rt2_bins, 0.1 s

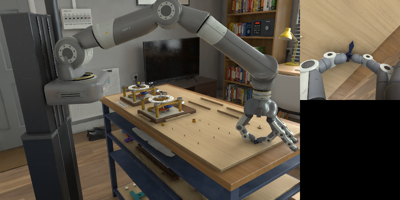R 754 -124 20, 0 0 -100, 88 -47 0, 10, tips 0 -20 158, 30 124 157, 0 13 160, -30 121 160. Base. Camera 357 -942 461, -1 95 -30, 100 -1 -5

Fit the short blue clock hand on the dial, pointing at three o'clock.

0 128 128 129 128 128 128 255 128 130 128 128 128 129 128 126 128 128 127 129 128 128 128
